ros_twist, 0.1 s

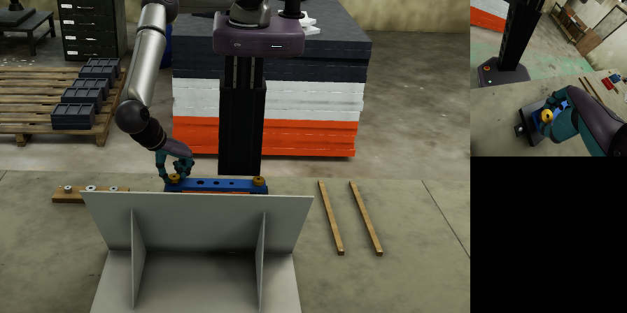R 534 -196 72, 0 0 -100, -61 79 0, 26, tips 15 27 124, 24 67 125, 6 68 125, -10 40 65, -21 39 59. Base. Camera 1648 -76 771, -87 3 -49, 1 100 4

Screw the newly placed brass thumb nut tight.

twist: {linear: {x: 0.000, y: 0.000, z: 0.000}, angular: {x: 0.00, y: 0.00, z: 0.00}}
gripper: {position: 0.010}
thumb: {thumb_x: 0.001, thumb_y: -0.011, thumb_z: 0.008}
index: {index_x: 0.000, index_y: 0.000, index_z: 0.000}
middle: {middle_x: 0.000, middle_y: 0.000, middle_z: 0.000}
ring: {ring_x: 0.000, ring_y: 0.000, ring_z: -0.013}
little: {little_x: 0.005, little_y: -0.002, little_z: -0.014}
cmd_vel: {linear: {x: 0.000, y: 0.000}, angular: {z: 0.00}}
